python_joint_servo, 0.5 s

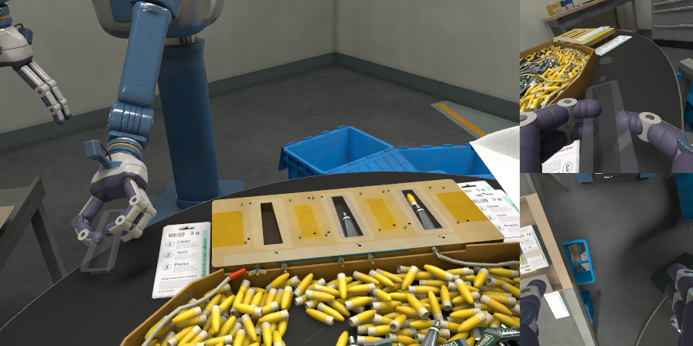R joints 131 -17 65 12 -64 -81, 642 -83 181, 0 -1 -100, 1 100 -1, 126, tips 0 -75 146, 12 74 147, -12 74 147. L joints 100 -14 58 35 31 49, 848 126 69, 93 10 -36, -2 -95 -31, 14, tips 0 17 129, 12 -12 129, -12 -15 131. Torso joints 656. Camera 1341 406 460, -86 -10 -49, -9 100 -5
right.servo_j([2.279, -0.301, 1.132, 0.205, -1.116, -1.415])
right.gripper.move(0.126)
right.move_thumb(0.000, -0.075, 0.146)
right.move_index(0.012, 0.074, 0.147)
right.move_middle(-0.012, 0.074, 0.147)
left.servo_j([1.743, -0.238, 1.011, 0.610, 0.548, 0.851])
left.gripper.move(0.014)
left.move_thumb(0.000, 0.017, 0.129)
left.move_index(0.012, -0.012, 0.129)
left.move_middle(-0.012, -0.015, 0.131)
torso.move(0.656)

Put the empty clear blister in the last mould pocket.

left.servo_j([1.772, -0.228, 1.061, 0.575, 0.559, 0.887])
left.gripper.move(0.011)
left.move_thumb(0.000, 0.015, 0.129)
left.move_index(0.012, -0.012, 0.130)
left.move_middle(-0.012, -0.012, 0.129)
